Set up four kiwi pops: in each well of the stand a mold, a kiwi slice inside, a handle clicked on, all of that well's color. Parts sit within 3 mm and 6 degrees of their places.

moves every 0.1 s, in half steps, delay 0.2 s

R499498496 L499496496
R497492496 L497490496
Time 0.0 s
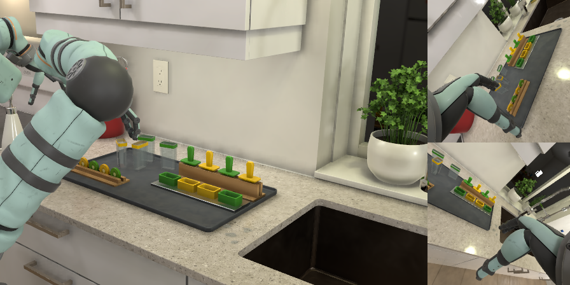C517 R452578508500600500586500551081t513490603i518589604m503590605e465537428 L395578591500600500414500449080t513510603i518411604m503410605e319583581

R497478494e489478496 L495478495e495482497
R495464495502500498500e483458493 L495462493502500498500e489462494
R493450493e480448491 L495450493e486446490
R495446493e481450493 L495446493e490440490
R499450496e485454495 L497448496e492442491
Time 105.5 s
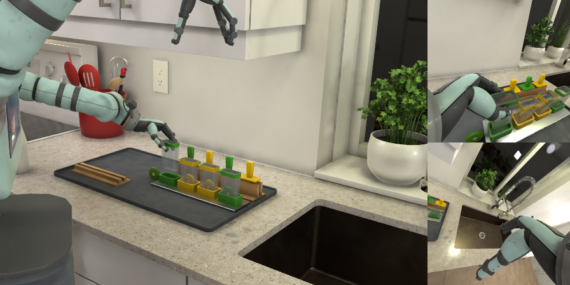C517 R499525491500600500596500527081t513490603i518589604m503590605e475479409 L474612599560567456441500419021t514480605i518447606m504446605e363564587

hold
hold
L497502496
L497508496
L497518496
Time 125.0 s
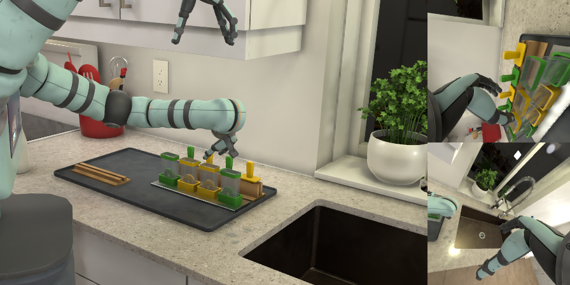C517 R499525491500600500596500527081t513490603i518589604m503590605e475479409 L504609579445574540441500419047t513490605i518431605m504430605e443577566

L491496495t500499500m500502500e512464512
L493496497500498502500t500500499e507478505
Lt500501500
Lt500501500
hold
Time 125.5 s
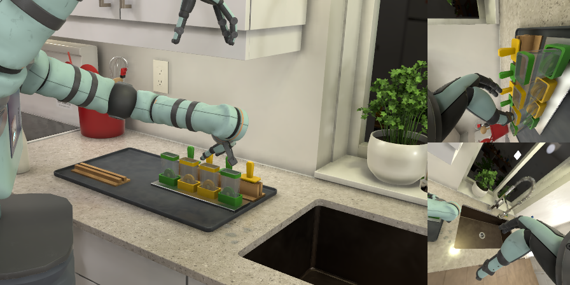C517 R499525491500600500596500527081t513490603i518589604m503590605e475479409 L503609578440567544441500419046t513490604i518431605m504431605e446572566

hold
L497508496t500495500i500505500m500505500
L497520496500502500500
L497528496t500495500i500505500m500505500
L496532499t500496500i500505500m500505500
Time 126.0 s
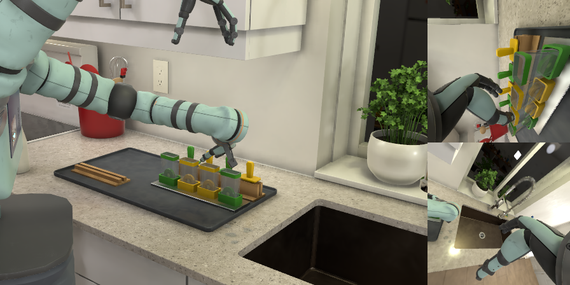C517 R499525491500600500596500527081t513490603i518589604m503590605e475479409 L503612577440567544441500419040t513487604i518435605m504435605e446573565

L496530499t500496500i500505500m500505500
L497524496t500496500i500505500m500505500
L499514496t500496500i500505500m500505500
L497506496t500496500i500505500m500505500
Lt500496500i500505500m500505500
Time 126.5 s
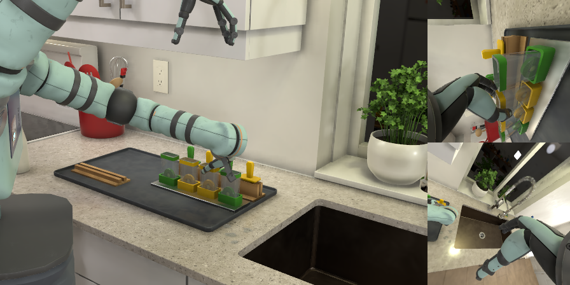C517 R499525491500600500596500527081t513490603i518589604m503590605e475479409 L503620577440567544441500420028t513482604i518442605m504442605e446575564

Lt500501500i500506500m500503500
L498496498t500497499i500502499m500501499
Lt501491498i500504498m500501499
Lt501485497i500506498m500502499
Lm500503499
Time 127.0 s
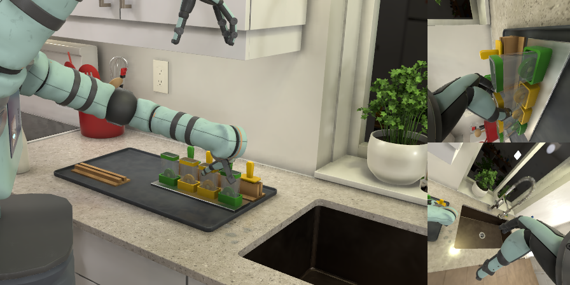C517 R499525491500600500596500527081t513490603i518589604m503590605e475479409 L503621577440567544441500420023t513481604i518446605m504445605e446575564

Li499508498m500505499
L498492498m500505498
L498490498
L498482498
L497476496
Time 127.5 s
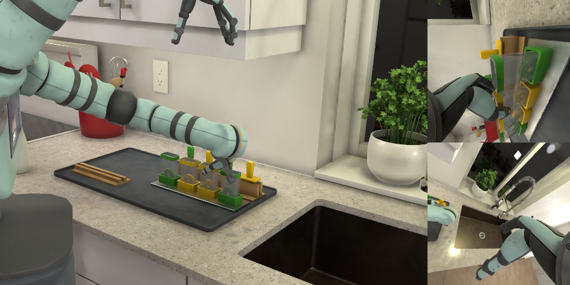C517 R499525491500600500596500527081t513490603i518589604m503590605e475479409 L503620578440567544441500420021t513479604i517446605m504445605e446575564

L497470496
L497466496
L495472495500500498500e499488508
L491478494497500494500e497486515
L484484489494500491500e488486522
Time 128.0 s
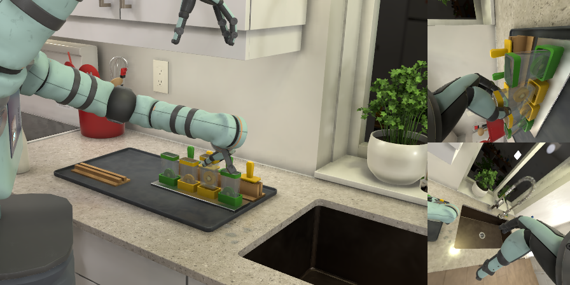C517 R499525491500600500596500527081t513490603i518589604m503590605e475479409 L503614577441568544440500420021t513479604i517446605m504445605e445574565

L475490484490498488500e481486528
L468488481487498482500e474480535
L462486478484500478500e467472542
L455488475481500475500e457472546
L453490474479498471500
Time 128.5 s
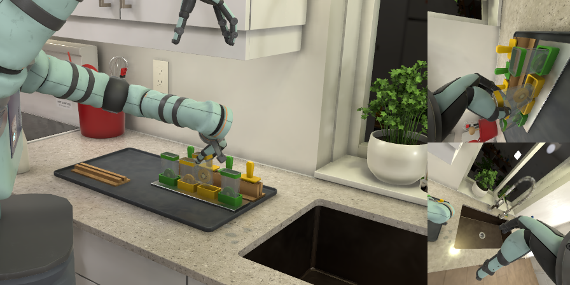C517 R499525491500600500596500527081t513490603i518589604m503590605e475479409 L497611574450578537440500420021t513479604i517446605m504445605e440569573

L455494475477498472500
L458496481477500472500
L461502487477500472500
L465508488477498472500
L470512493479498471500
